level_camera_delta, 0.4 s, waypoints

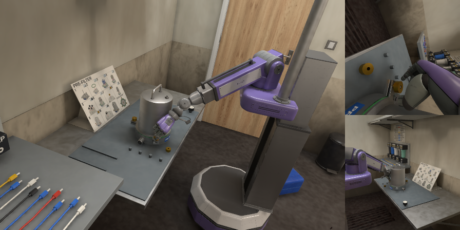R 21 766 1101, -51 84 16, -30 0 -95, 20, tips 15 20 122, 15 75 122, 6 36 87, -8 31 78, -19 32 70. Base. Camera 1555, 7 49 87, 99 -14 0

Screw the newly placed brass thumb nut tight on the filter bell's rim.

R501504500500500500499t500500500i500500501m500500500r500500500l500500500 B500500500
